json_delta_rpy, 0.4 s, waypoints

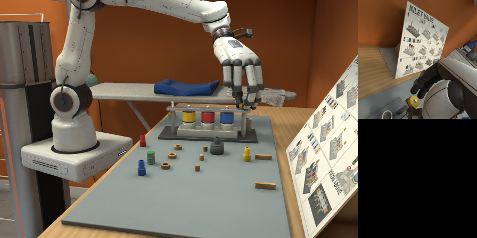R 658 101 122, 8 -6 -99, 76 -64 10, 31, tips 21 40 177, 34 92 178, 9 93 178, -14 57 93, -31 55 85. Base. Camera 957 -792 320, -48 84 -26, 87 50 -1

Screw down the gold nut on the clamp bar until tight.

{"arm": {"position": {"x": 0.1, "y": -0.1, "z": 0.0}, "rotation": {"roll": 0.0, "pitch": -0.1, "yaw": -0.1}, "grip": 0.18, "thumb": {"thumb_x": -1.0, "thumb_y": 0.4, "thumb_z": 0.1}, "index": {"index_x": 0.0, "index_y": -4.0, "index_z": 0.0}, "middle": {"middle_x": 0.0, "middle_y": -5.0, "middle_z": 0.0}, "ring": {"ring_x": -0.1, "ring_y": -0.1, "ring_z": -0.2}, "little": {"little_x": 0.2, "little_y": -0.1, "little_z": 0.0}}, "base": {"forward": 0.1, "left": 0.0, "turn_left": 0.0}}
